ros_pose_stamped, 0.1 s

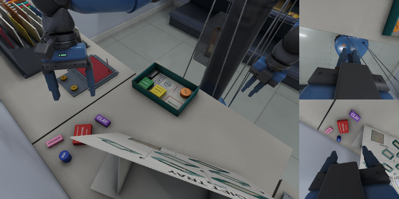R 693 -199 1009, 28 28 -92, -77 64 -4, 80. L 235 174 885, 16 -14 -98, -7 -99 13, 19. Base. Camera 818 134 1384, -50 -35 -79, -62 79 4
right_pose: {position: {x: 0.6933, y: -0.1995, z: 1.0090}, orientation: {x: -0.420, y: 0.885, z: 0.069, w: 0.189}}
right_gripper: {position: 0.0804}
left_pose: {position: {x: 0.2353, y: 0.1741, z: 0.8854}, orientation: {x: 0.994, y: -0.031, z: 0.081, w: 0.069}}
left_gripper: {position: 0.0192}
base: {forward: 0.0000, left: 0.0000, turn_left: 0.000}

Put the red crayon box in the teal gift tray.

right_pose: {position: {x: 0.7215, y: -0.2022, z: 1.0094}, orientation: {x: -0.380, y: 0.898, z: 0.085, w: 0.206}}
left_pose: {position: {x: 0.2348, y: 0.1742, z: 0.8855}, orientation: {x: 0.994, y: -0.031, z: 0.081, w: 0.069}}
